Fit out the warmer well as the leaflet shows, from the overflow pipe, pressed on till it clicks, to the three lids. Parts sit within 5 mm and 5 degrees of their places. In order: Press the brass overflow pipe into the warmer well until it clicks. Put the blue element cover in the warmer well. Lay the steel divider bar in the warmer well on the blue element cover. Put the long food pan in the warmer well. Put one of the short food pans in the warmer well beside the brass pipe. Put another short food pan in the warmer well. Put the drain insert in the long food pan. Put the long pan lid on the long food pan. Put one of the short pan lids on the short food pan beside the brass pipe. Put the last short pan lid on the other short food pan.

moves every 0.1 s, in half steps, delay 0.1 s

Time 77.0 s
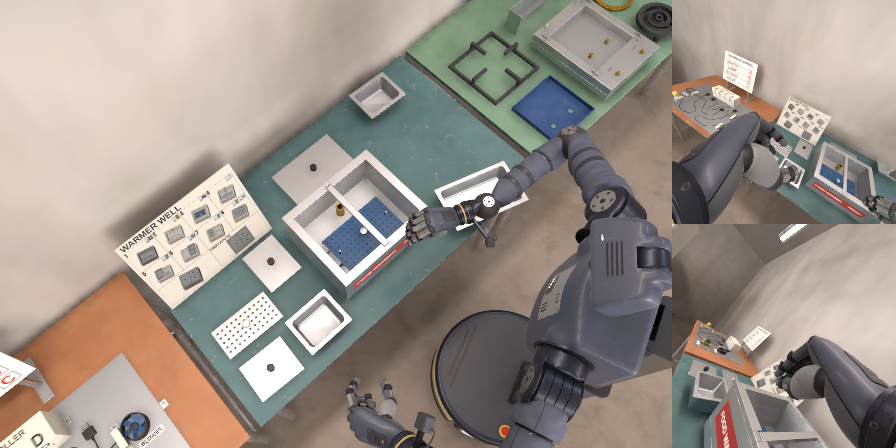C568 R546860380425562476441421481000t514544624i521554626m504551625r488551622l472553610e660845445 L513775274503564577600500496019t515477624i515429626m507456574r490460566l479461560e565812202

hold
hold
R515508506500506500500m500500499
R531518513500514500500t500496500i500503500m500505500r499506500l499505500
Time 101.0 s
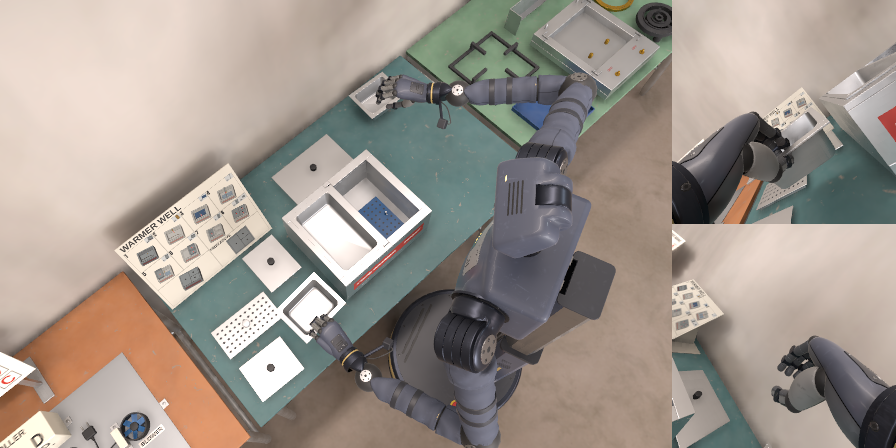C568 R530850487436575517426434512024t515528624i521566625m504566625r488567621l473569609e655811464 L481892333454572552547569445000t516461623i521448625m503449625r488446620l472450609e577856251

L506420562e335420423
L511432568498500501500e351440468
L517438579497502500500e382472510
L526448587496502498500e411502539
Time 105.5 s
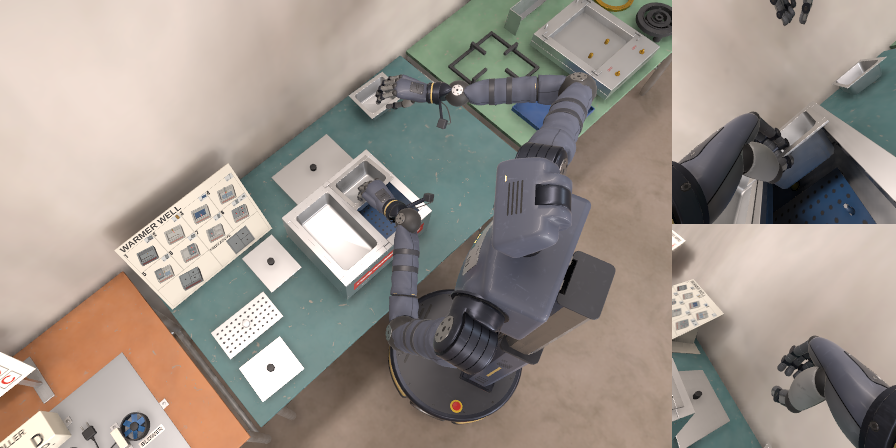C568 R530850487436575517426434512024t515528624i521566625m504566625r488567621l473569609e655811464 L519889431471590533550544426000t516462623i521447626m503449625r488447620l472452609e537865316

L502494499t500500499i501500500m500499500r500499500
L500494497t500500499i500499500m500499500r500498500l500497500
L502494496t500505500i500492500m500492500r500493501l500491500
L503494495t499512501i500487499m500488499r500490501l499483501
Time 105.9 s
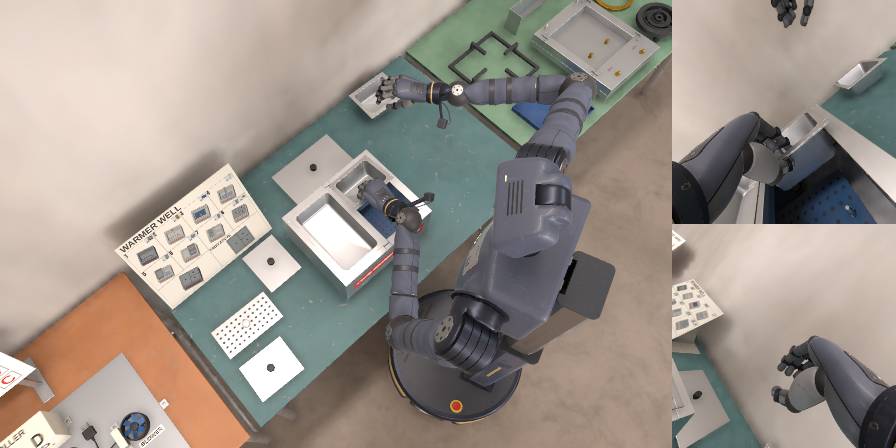C568 R530850487436575517426434512024t515528624i521566625m504566625r488567621l473569609e655811464 L519888431471589534550544426004t516465623i522445626m503447626r488445620l472449609e537865316

L505496493t499513501i499489499m501488500r500491501l500488500
L508496491t499510501i499495500l501492500
L510496490t500503500r500497501l501496500
L507498492t500496500
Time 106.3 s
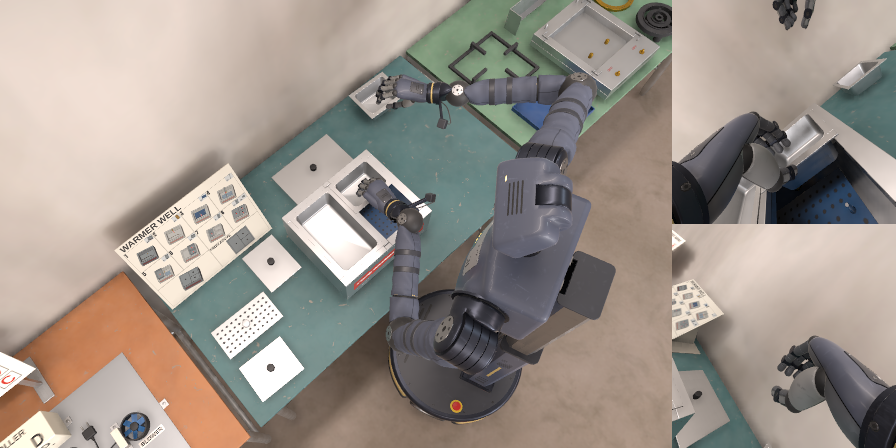C568 R530850487436575517426434512024t515528624i521566625m504566625r488567621l473569609e655811464 L521887429471589534550544426030t515479624i521433625m504434625r488434621l472434609e537865315

Lt500494500l500498500
hold
hold
L500484500t500499500
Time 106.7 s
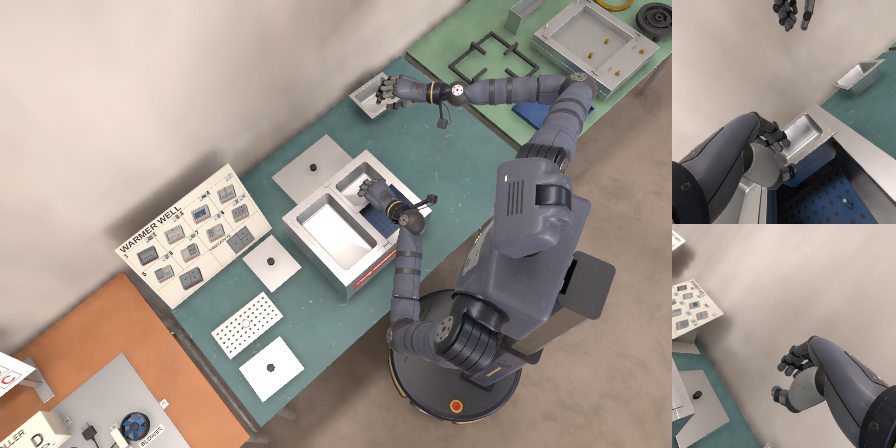C568 R530850487436575517426434512024t515528624i521566625m504566625r488567621l473569609e655811464 L521887429471589534550544426025t515474624i521433625m504434625r488433622l472431609e537865314

L502464499
L500442500
L500430500
L500438500e495494517
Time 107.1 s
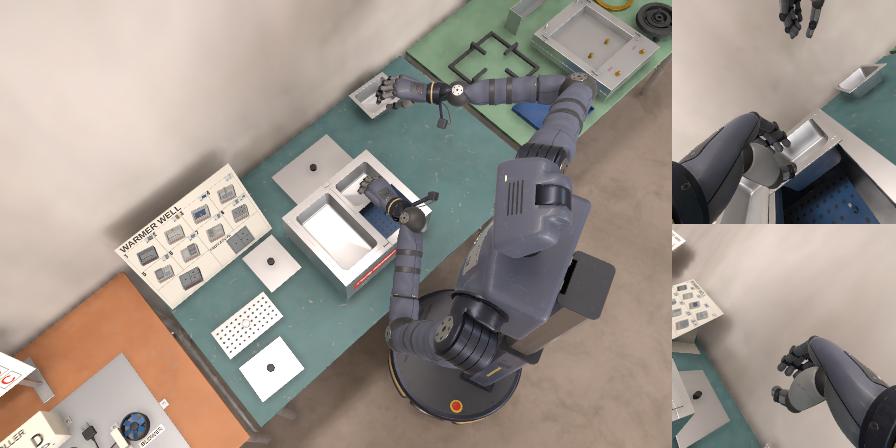C568 R530850487436575517426434512024t515528624i521566625m504566625r488567621l473569609e655811464 L521878429471589534550544426024t515473624i521433625m504434625r488433622l472431609e535864317

L500458500
L500478500
hold
hold
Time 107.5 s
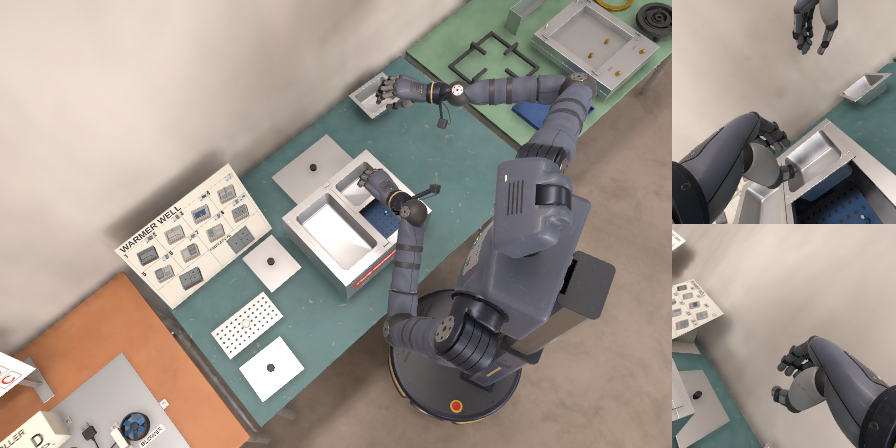C568 R530850487436575517426434512024t515528624i521566625m504566625r488567621l473569609e655811464 L521870429471590534550544426024t515473624i521433625m504434625r488433622l472431609e535864318

hold
L497498500
L493496501504500499500
L483490504510496500500
L470482504516494500500
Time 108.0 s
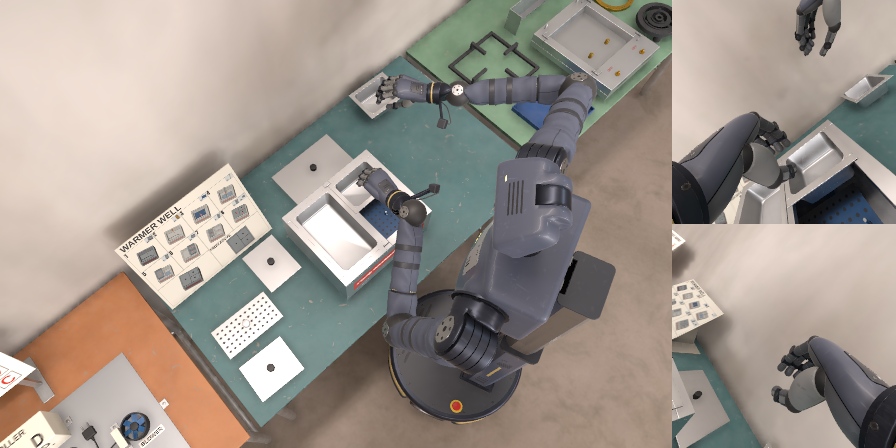C568 R530850487436575517426434512024t515528624i521566625m504566625r488567621l473569609e655811464 L520869429471588536551547428024t515473624i521433625m504434625r488433622l472431609e535864318

L458472505524492501500
L445462506531490500500
L437454505537490501500
L432446501541492503500
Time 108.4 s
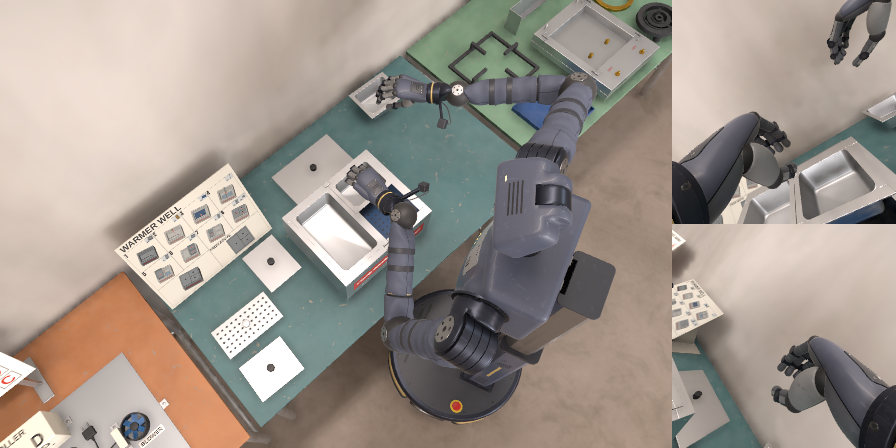C568 R530850487436575517426434512024t515528624i521566625m504566625r488567621l473569609e655811464 L510862431468581549555558440024t515473624i521433625m504434625r488433622l472431609e534864316

L427440495545494505500
L424434489548496505500
L427430482548502508500e487500472
L433430474547508511500e484498467
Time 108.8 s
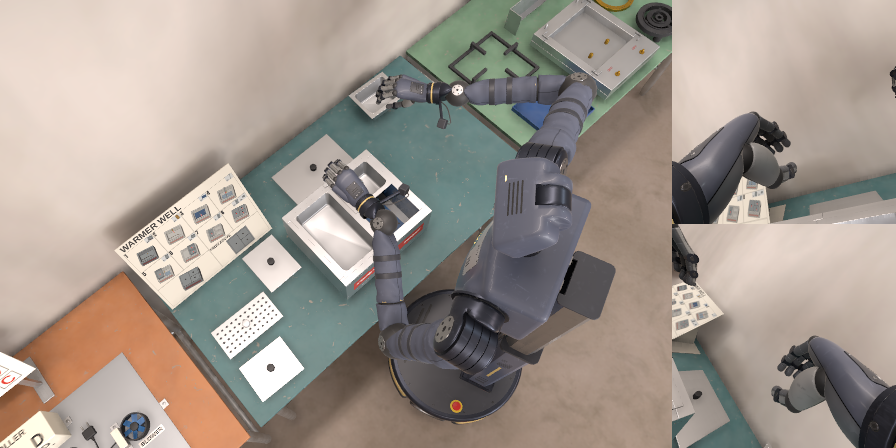C568 R530850487436575517426434512024t515528624i521566625m504566625r488567621l473569609e655811464 L493846430463556574553578468024t515473624i521433625m504434625r488433622l472431609e531864310

L440432467543514512500e485498466
L449440462537520511500e488500466
L458450457529526510500e490500465
L467464452518530509500e490498465
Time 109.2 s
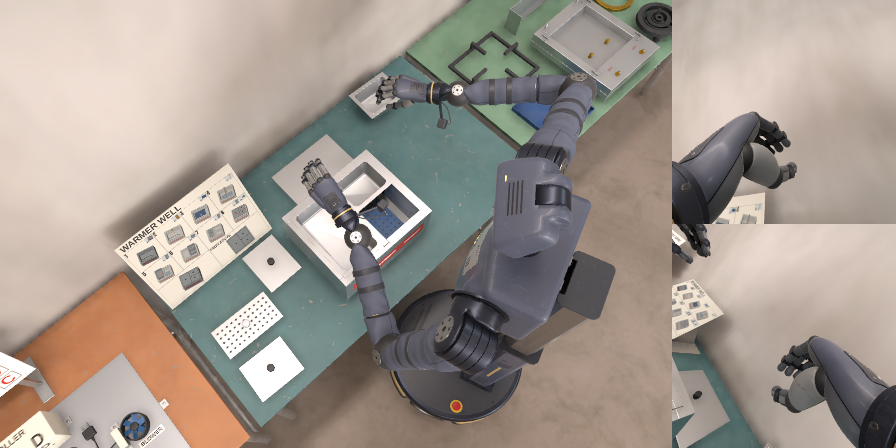C568 R530850487436575517426434512024t515528624i521566625m504566625r488567621l473569609e655811464 L483833424470533589544588483024t515473624i521433625m504434625r488433622l472431609e528863304

L471480449508534507500e491496463
L476498445498536504500e492496465
L476520442486534498500e492496465
L475532438478532492500e490494465
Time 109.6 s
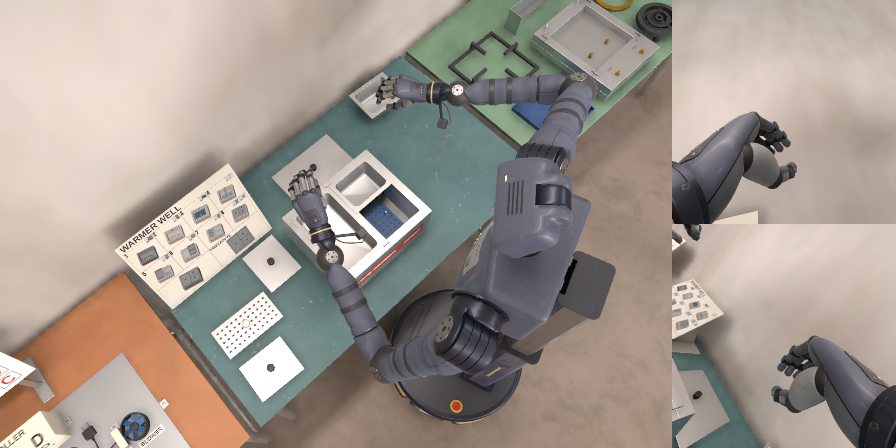C568 R530850487436575517426434512024t515528624i521566625m504566625r488567621l473569609e655811464 L477831411494531595535590473024t515473624i521433625m504434625r488433622l472431609e525862294

L472546430467528485500e488492463
L468556423461522480500e487490462
L465562415454514475500e488488463
L461564411452508472500e488488466
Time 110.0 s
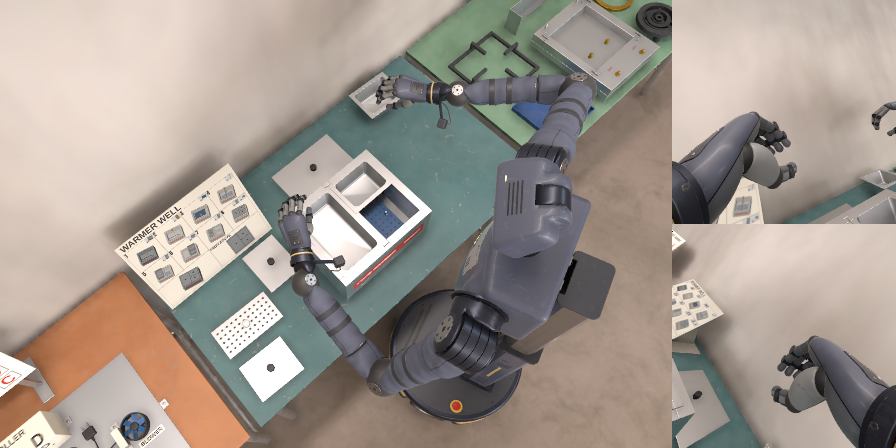C568 R530850487436575517426434512024t515528624i521566625m504566625r488567621l473569609e655811464 L471844395515555582540573444024t515473624i521433625m504434625r488433622l472431609e522860286

L461562408452500469500e489488468
L462556405454494468500e490488469
L463550404456488468500e492488471
L469544407458486470500e493490475
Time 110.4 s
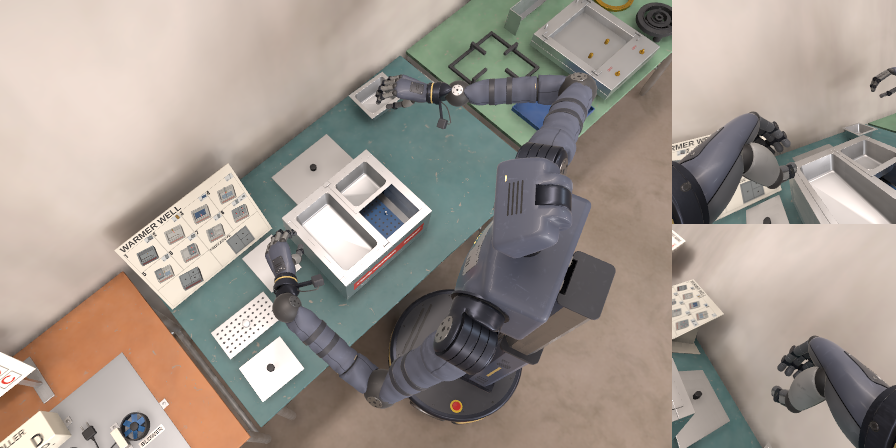C568 R530850487436575517426434512024t515528624i521566625m504566625r488567621l473569609e655811464 L464857374528574561556539427024t515473624i521433625m504434625r488433622l472431609e521858280

L472536412462484472500e492490478
L476526422467482475500e493490482
L480520434474484480500e495492484
L486516447479486484500e496494488
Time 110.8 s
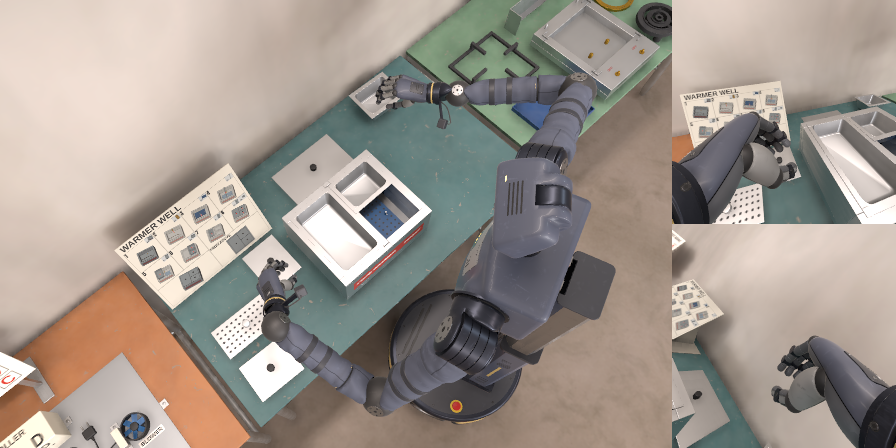C568 R530850487436575517426434512024t515528624i521566625m504566625r488567621l473569609e655811464 L459863356536581547570510429024t515473624i521433625m504434625r488433622l472431609e520856275

L491512461486490489500e497496490
L496506475491494492500e498498494
hold
L499500498
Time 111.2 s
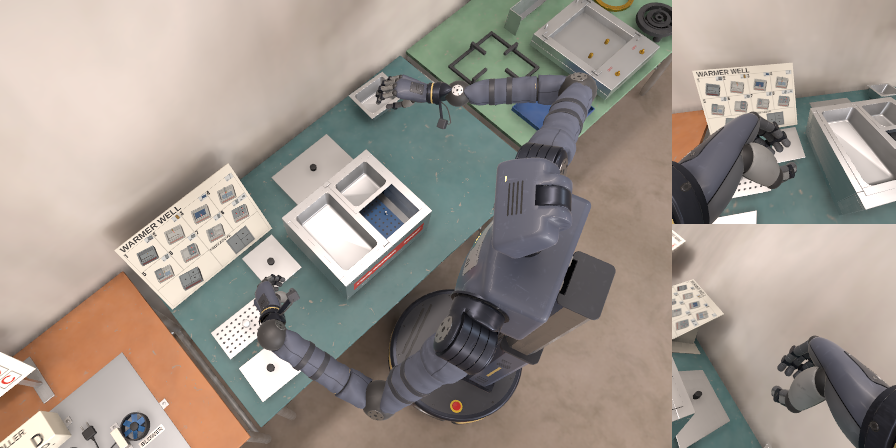C568 R530850487436575517426434512024t515528624i521566625m504566625r488567621l473569609e655811464 L458865350539582543574500433024t515473624i521433625m504434625r488433622l472431609e519856274

L498500501498500501500
hold
Rt500497500i500503500m500503500r500503500l500503500
R502510506501504502500t500494500i500506500m500506500r500506500l500506500
